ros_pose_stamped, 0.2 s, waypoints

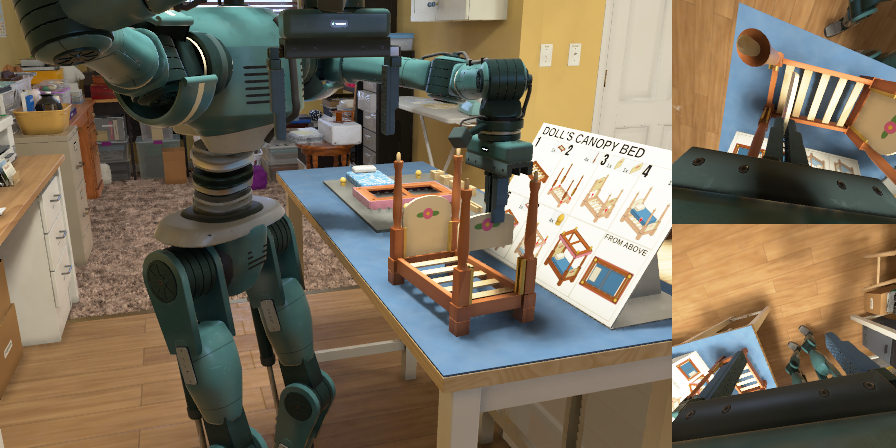R 456 -346 361, 0 0 -100, -72 -70 0, 110. L 535 7 179, 1 1 -100, -79 61 -1, 4. Base. Camera 811 -925 462, -50 81 -30, 85 52 -1
right_pose: {position: {x: 0.4556, y: -0.3463, z: 0.3607}, orientation: {x: -0.921, y: 0.390, z: 0.000, w: 0.000}}
right_gripper: {position: 0.1100}
left_pose: {position: {x: 0.5351, y: 0.0075, z: 0.1787}, orientation: {x: -0.441, y: 0.897, z: 0.001, w: 0.008}}
left_gripper: {position: 0.0040}
base: {forward: 0.0000, left: 0.0000, turn_left: 0.000}

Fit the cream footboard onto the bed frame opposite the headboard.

right_pose: {position: {x: 0.4556, y: -0.3465, z: 0.3606}, orientation: {x: -0.921, y: 0.390, z: 0.000, w: 0.000}}
left_pose: {position: {x: 0.5530, y: -0.0059, z: 0.1761}, orientation: {x: -0.446, y: 0.895, z: 0.002, w: 0.002}}
left_gripper: {position: 0.0001}
